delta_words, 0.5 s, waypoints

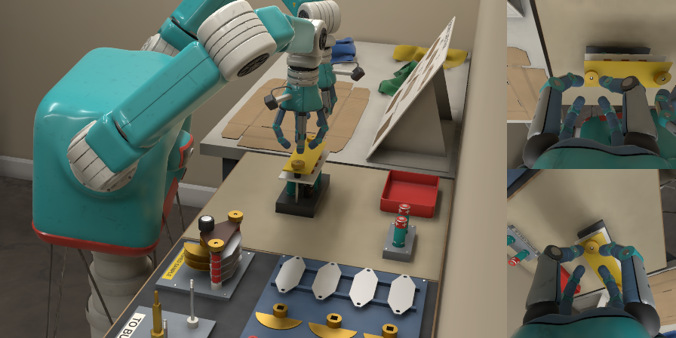R 100 580 1340, 0 100 -1, 0 1 100, 34, tips 0 -24 123, 24 0 123, 0 24 123, -24 0 123. L 137 577 1470, 0 100 0, 49 0 -87, 34, tips 0 24 123, 24 0 123, 0 -24 123, -24 0 123. Base. Camera 1536, 1 43 90, 100 -1 0

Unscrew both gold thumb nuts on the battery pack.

R left 2 down 37 near 1 cw 3 close 12t500507500i494500500m500494500r506500500 L down 42 near 1 ccw 7 close 11t500494500i493500500m500506500r506500500 B500500500
